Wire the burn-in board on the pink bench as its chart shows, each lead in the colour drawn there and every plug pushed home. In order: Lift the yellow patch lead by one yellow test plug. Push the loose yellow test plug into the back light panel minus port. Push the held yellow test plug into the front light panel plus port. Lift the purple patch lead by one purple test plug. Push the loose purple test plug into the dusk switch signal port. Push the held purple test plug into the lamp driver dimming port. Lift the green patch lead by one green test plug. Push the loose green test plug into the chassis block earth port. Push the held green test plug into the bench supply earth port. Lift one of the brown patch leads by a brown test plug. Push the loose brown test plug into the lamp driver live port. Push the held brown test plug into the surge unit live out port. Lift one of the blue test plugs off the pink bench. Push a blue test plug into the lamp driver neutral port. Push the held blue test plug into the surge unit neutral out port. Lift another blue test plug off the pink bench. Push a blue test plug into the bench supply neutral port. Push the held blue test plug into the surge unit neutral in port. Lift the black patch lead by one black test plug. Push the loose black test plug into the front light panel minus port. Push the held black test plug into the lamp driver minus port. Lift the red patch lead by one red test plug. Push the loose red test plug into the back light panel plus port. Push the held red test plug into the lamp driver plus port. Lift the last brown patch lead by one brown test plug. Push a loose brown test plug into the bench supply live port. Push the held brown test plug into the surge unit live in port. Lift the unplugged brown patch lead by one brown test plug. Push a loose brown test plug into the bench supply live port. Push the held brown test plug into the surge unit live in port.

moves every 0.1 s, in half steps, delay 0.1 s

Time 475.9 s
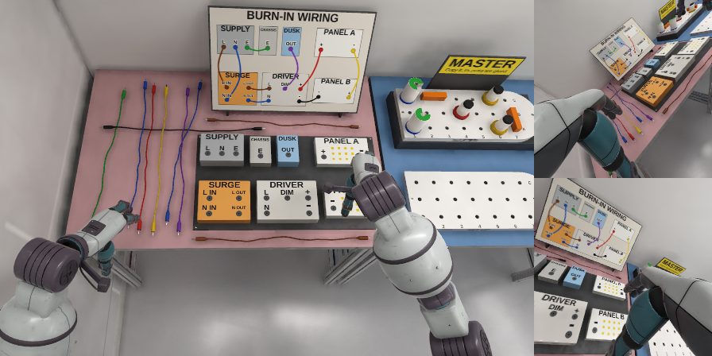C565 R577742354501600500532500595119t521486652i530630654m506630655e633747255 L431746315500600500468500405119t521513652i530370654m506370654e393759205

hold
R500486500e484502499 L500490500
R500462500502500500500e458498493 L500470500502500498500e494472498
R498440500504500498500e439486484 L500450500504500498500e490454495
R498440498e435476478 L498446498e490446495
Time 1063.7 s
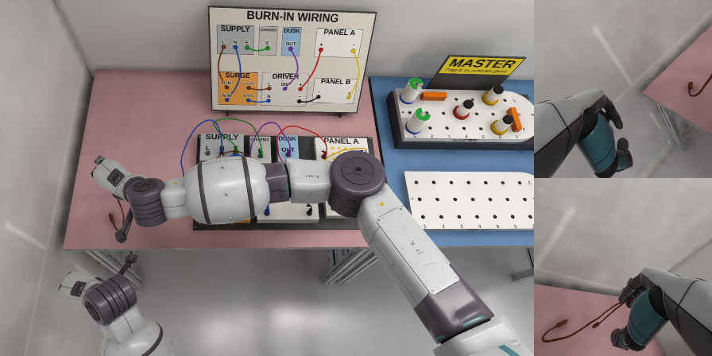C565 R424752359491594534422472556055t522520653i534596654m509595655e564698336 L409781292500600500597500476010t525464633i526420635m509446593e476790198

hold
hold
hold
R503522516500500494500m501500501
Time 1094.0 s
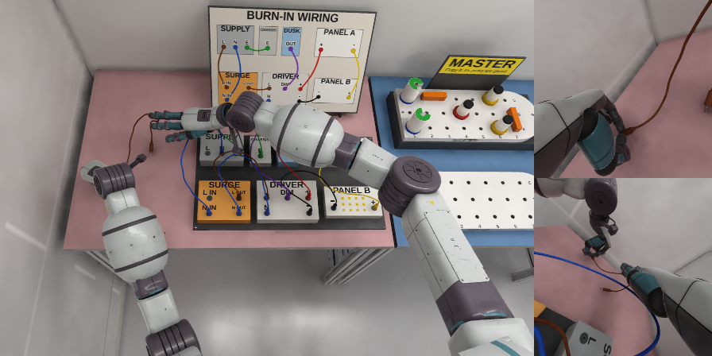C565 R468772410484595527402481509035t572628591i537677620m506690626e601714342 L401795374501600502585500448000t524455632i528431635m509444578e464771255

Rm500503496 L489486462515498488500
Rm500503496 L489490460516500487500
Rm500503496 L489492460515500488500
Rm501503495 L487490459515498488500
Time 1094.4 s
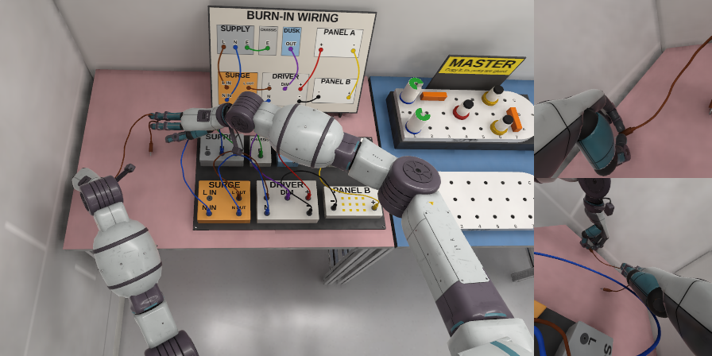C565 R468772410484595527402481509035t572628591i537677620m506689627e601714342 L400791367509599512586499449000t524455632i528431635m509444578e465775248

L489492460515498488500
Rm500504494 L489490460516498487500
Rm500503493 L490494464513498488500
L490494469512500492500
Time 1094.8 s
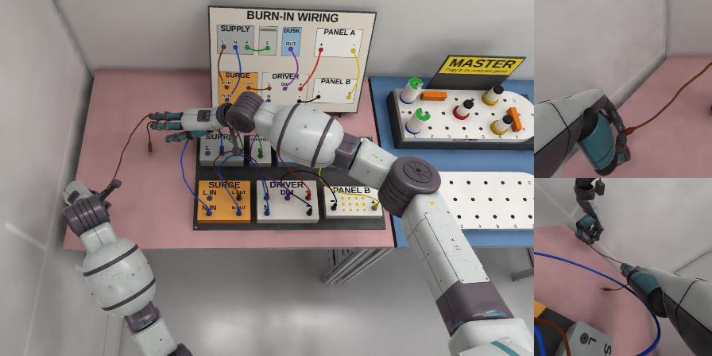C565 R468772410484595527402481509034t572628591i537677620m507689627e601714342 L398789359517596523586497449000t524455632i528431635m509444578e465779241

Rm500503493 L495496483507500494500
Rm499501497
Rm499499500 L500500500
Rm499497504
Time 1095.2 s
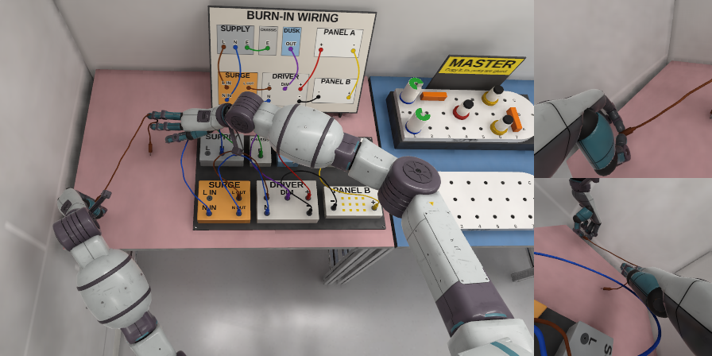C565 R468772409484595527402481509036t572628591i537677620m507692620e601714342 L397788356521594528586496450000t524455632i528431635m509444578e466780237

Rm498498503
Rm498498503
Rm498498503
Rm498498504 L501502498
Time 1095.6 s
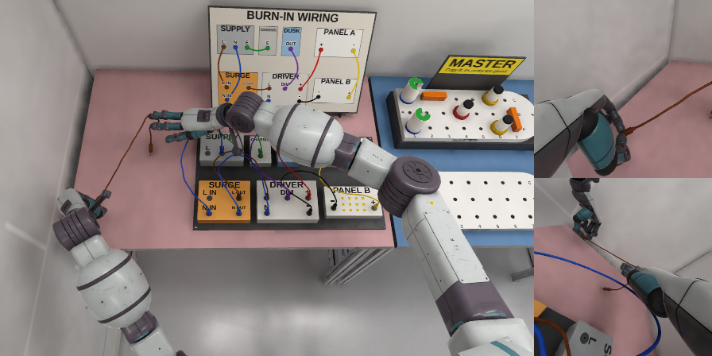C565 R468772410484595527402481509035t572628591i537677620m507689624e601714342 L397788356521594528586496450000t524455632i528431635m509444578e466780237

hold
Rm498500501
Rm498502498
Rm498503498
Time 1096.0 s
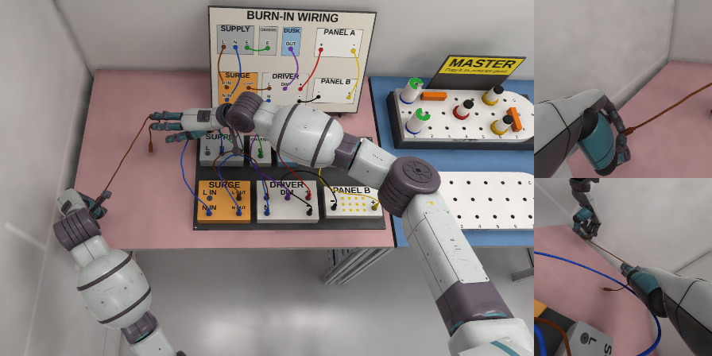C565 R468772410484595527402481509034t572628591i537677620m506687627e601714342 L397788355521594528586496450000t524455632i528431635m509444578e466781237

L497500497t503488495
Rm499501499 L496502494e493500489
L495504492
L493506491
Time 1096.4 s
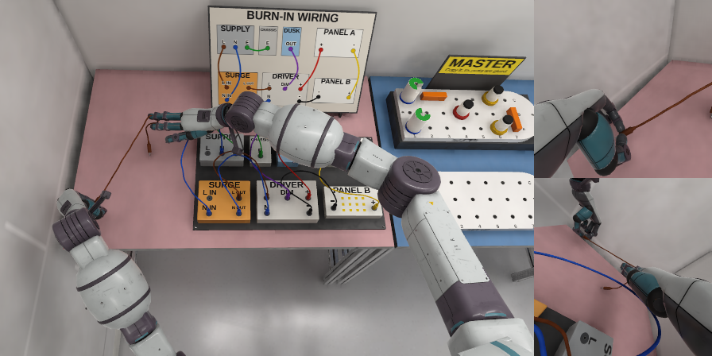C565 R468772410484595527402481509035t572628591i537677620m507690626e601713342 L397788355521594528586496450000t525455632i528431635m509444578e465781236

Rm497500499 L493504491
Rm496500500 L493504491
L495504492
Rm495500500 L493506489
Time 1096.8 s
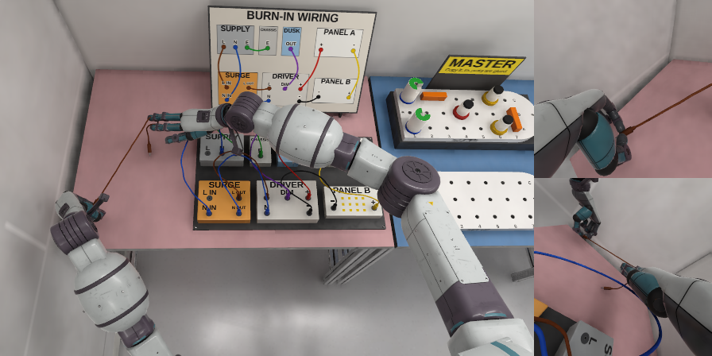C565 R468772409484595527402482508035t572628591i537677620m509690625e601713342 L395789353521594528586496450000t525455632i528431635m509444578e465781235

Rm494500500 L493506489
Rm493500500 L493504489
Rm492500500 L495504492
Rm490500500
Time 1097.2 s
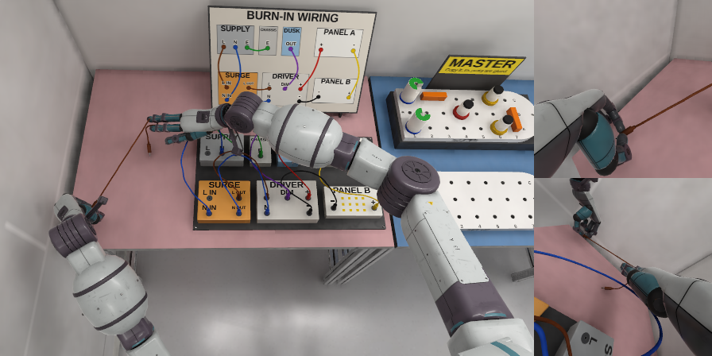C565 R468772409485595527402482507035t572628591i537677620m510690625e601713342 L395790352521594528586496450000t526456633i528431635m509444578e465781233

hold
Rm489499500 L497502497
Rm489499500
Rm489499500
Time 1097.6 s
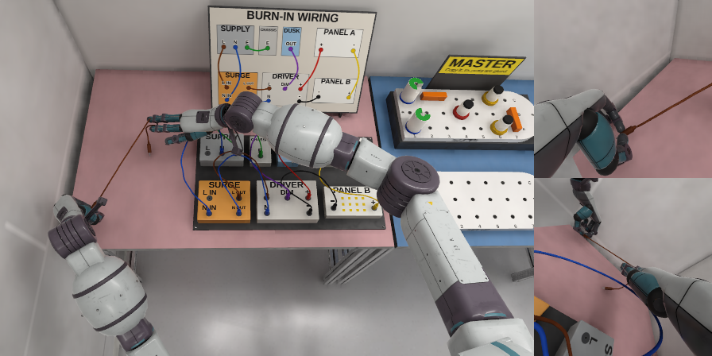C565 R468772409485595527402483507035t572628591i537677620m509690626e600713342 L394790351521594528586496449000t527456633i528431635m509444578e464781233

Rm489500500
Rm489500500
Rm489500500
hold
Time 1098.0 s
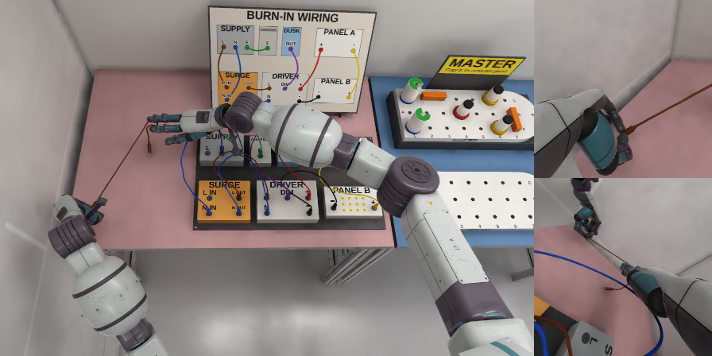C565 R468772409485595527402483507035t572628591i537677620m507690626e600713342 L394790351521594528586496449000t527456633i528431635m509444578e464781233

hold
hold
hold
hold
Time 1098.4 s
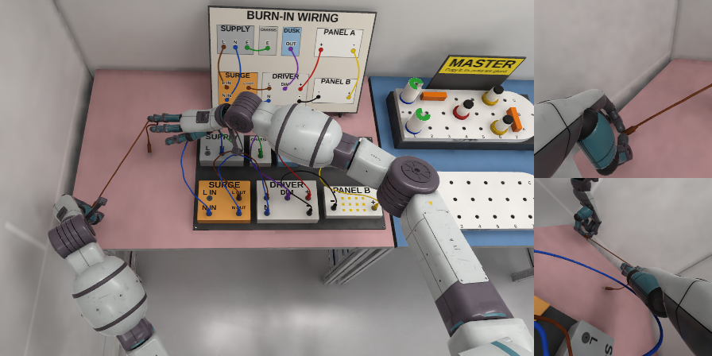C565 R468772409485595527402483507035t572628591i537677620m506690626e600713342 L394790351521594528586496449000t527456633i528431635m509444578e464781233

hold
Rm492499499
hold
hold
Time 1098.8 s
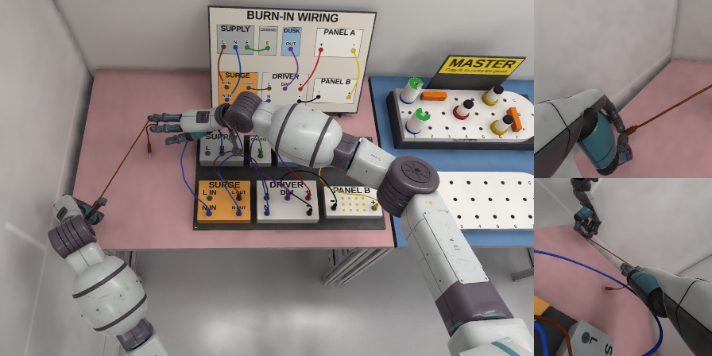C565 R468772409485595527402483507035t572628591i537677620m505689626e600713342 L394790351521594528586496449000t527456633i528432635m509444578e464781233

Rm492501499
Rm493501499
hold
hold
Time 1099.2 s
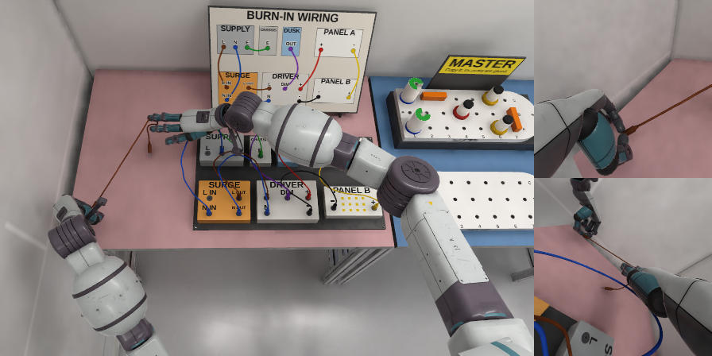C565 R468772409485595527402483507035t572628591i537677620m505690625e600713342 L394790351521594528586496450000t527456633i528432635m509444578e464781233

Rm493500500
Lt499487495i502513491
hold
hold
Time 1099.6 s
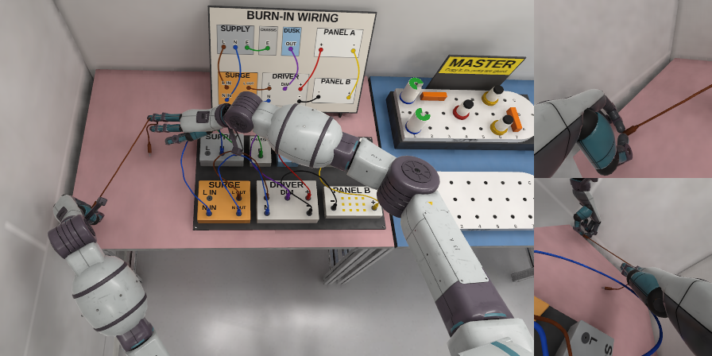C565 R468772409485595527402482507035t572628591i537677620m505690625e600713342 L394790351521594528586496450000t527456633i529432635m509444578e464781233

Rm494499500
hold
Rm499500500 Lt501490495i499507498
Rm500501500 Lt500493496i498505499m500500501
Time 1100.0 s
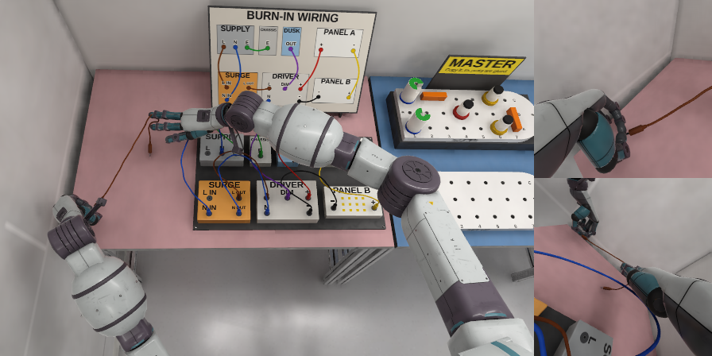C565 R468772410484595527402482508035t572628591i537677620m501689626e601713342 L394790351521594528586496450000t525451632i531437632m509444578e464781233

Rm501500500 Lt500495497i498503500m500500502
Rm503500500 Lt501495498i499504499m500501503
Rm503500500 Lt501494497m500501503
Rm503501500 Lt502493497i501505498
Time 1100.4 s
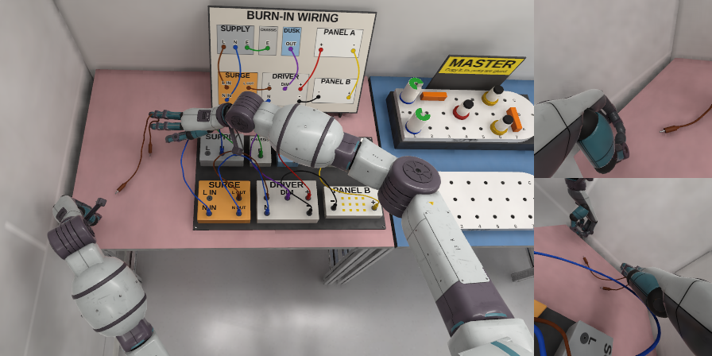C565 R468772410484595527402481509035t572628591i537677620m502689626e601713342 L394790351521594528586496450000t524451632i528436633m509445580e464781233

Rm503500500 Lt502492496i501506497
Lt502491496
Rm502500499 Li501507497
Lt502494497i501505498m500499497
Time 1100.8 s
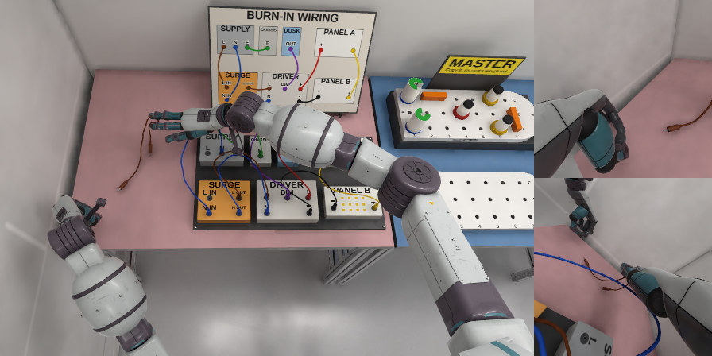C565 R468772410484595527402481509035t572628591i537677620m506689626e601714342 L394790351521594528586496450000t524451632i528436634m509445582e464781233

Lt501499499i501500500m500500496
Lt501500500i500499501m500500498
L508502512496502505500t500502500i499496501m500500501
L517504528490504511500t500507500i499490501m500500507
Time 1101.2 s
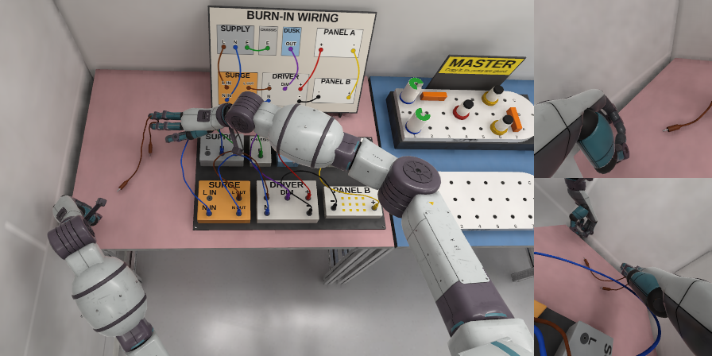C565 R468772410484595527402481509035t572628591i537677620m507690625e601714342 L394790351521594528586496450000t524452633i529436634m509445579e464781233

L530504545482506515500t500511502i498486501m500502510
L535506556479506518500t500510500i498488500m500501510
L540508560476508519500m500500507
Rm499500500 L538510559476508519500
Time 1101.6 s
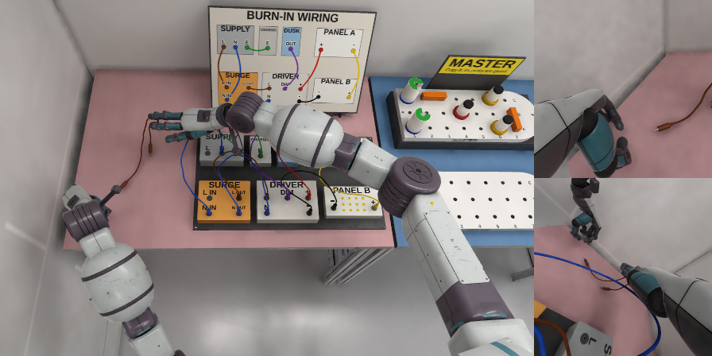C565 R468772410484595527402481509035t572628591i537677620m507690625e601713342 L399791358513598517585498447007t524462634i526422635m509447589e464779239

L534506551479508516500
Rm499500501 L527504542484506513500t501499500i500501500
L516502525490504509500
L507502511
